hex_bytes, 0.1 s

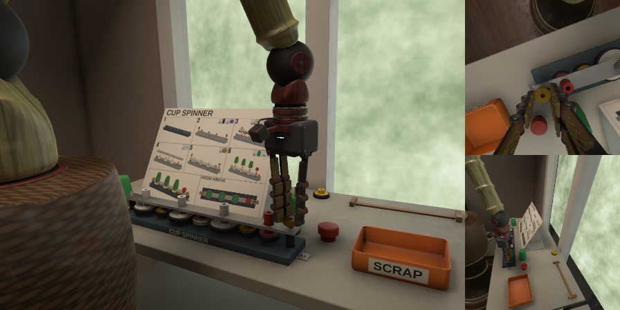R 103 249 610, 0 100 0, -65 0 76, 27. Camera 338, -1 21 98, 100 4 0

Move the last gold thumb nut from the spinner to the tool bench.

8008008007FE7FE530D5E
